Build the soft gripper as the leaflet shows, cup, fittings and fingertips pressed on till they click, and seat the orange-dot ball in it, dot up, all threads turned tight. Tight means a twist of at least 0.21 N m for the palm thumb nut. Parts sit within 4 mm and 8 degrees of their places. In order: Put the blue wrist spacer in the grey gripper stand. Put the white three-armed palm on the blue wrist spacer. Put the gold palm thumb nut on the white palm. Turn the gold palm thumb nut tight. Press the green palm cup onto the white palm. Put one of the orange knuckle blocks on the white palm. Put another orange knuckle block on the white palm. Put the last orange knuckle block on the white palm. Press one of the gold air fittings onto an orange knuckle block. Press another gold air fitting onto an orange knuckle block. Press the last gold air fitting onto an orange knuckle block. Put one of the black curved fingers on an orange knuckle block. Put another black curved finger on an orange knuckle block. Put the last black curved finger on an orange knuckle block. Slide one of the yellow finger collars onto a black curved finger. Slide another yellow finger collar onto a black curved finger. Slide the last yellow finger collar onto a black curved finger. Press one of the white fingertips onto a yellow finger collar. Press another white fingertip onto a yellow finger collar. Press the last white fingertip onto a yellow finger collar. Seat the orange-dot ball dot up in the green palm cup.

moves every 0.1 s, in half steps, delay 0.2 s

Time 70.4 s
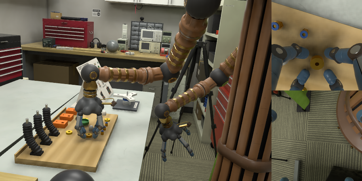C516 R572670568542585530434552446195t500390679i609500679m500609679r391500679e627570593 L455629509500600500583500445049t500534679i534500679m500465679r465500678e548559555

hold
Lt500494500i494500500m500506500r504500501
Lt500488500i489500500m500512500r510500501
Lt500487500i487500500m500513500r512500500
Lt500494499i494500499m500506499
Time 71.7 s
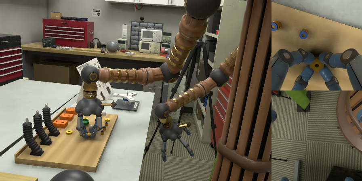C516 R572670568542585530434552446195t500390679i609500679m500609679r391500679e627570593 L455629509500600500583500445022t500520678i520500677m500478678r478499678e548560555

L514452542500472500500
L522458560500466500500
L527464578500462500500t500487492i482500490m500520489r518501490
L530468589500458500500t500485492i480500489m499521488r520501489
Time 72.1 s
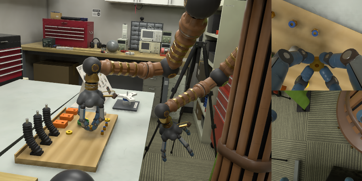C516 R572670568543585530434552446195t500390679i609500679m500609679r391500679e627569592 L456620514500600500590500456022t500520678i520500677m500478678r478500678e549553562

L532474595499456498500t500485491i479500488m499522487
L532478595499456498500m500523487r521501488e545430547
L532480597500456500500e546428543
L532480597500456500500t500485491
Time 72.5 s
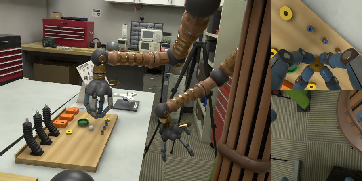C516 R572670568543585530434552446195t500390679i609500679m500609679r391500679e627569592 L462613533500600500599500486022t500520678i520499677m500478678r478500678e558540573

L532478597500456500500t500484491i479501487
L532480597500454500500
L533480599500454500500i478500487m500524486r522501487
L530480597500456500500
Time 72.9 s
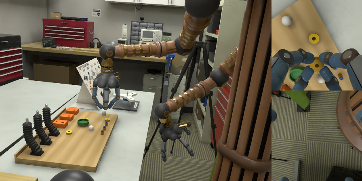C516 R572670568542585530434552446195t500390679i609500679m500609679r391500679e627570593 L468610552500600500599500516022t500520678i520499677m500479678r478500678e569525581

L530480597500456500500
L532480597502456499500e525446514
L532480595502456499500
L530482596500456500500
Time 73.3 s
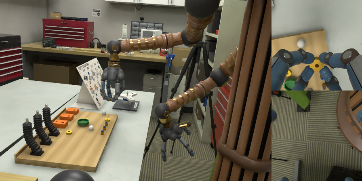C516 R572670568542585530434552446195t500390679i609500679m500609679r391500679e627570592 L475605577500600500585500553022t500520678i519499677m500479678r478500678e577513584

L532482597500456500500
L532480597502454501500
L532480595502454501500
L532482595502456499500e498472507
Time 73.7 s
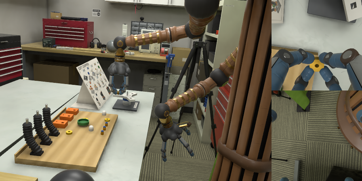C516 R572670568542585530434552446195t500390679i609500679m500609679r391500679e627570592 L482601599500600500562500579022t500520678i519499677m500479678r478500678e582503586

L530486596500456500500e491476507
L529488594500456500500e487484506
L526496584502460499500
L523506572502466501500
